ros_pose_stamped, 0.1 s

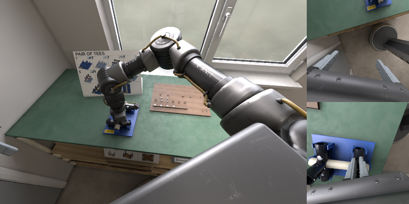R 496 -31 76, 0 0 -100, -98 19 0, 10. L 420 291 334, 0 0 -100, -87 -50 0, 110. Base. Camera 119 -32 655, 57 -27 -77, -43 -90 0
right_pose: {position: {x: 0.4962, y: -0.0313, z: 0.0763}, orientation: {x: 0.635, y: -0.772, z: 0.000, w: 0.000}}
right_gripper: {position: 0.0098}
left_pose: {position: {x: 0.4205, y: 0.2906, z: 0.3336}, orientation: {x: 0.866, y: -0.500, z: 0.002, w: 0.000}}
left_gripper: {position: 0.1100}
base: {forward: 0.0000, left: 0.0000, turn_left: 0.000}

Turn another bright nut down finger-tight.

right_pose: {position: {x: 0.4940, y: -0.0299, z: 0.0757}, orientation: {x: 0.418, y: -0.908, z: 0.000, w: 0.001}}
right_gripper: {position: 0.0093}
left_pose: {position: {x: 0.4203, y: 0.2904, z: 0.3336}, orientation: {x: 0.866, y: -0.500, z: 0.002, w: 0.000}}
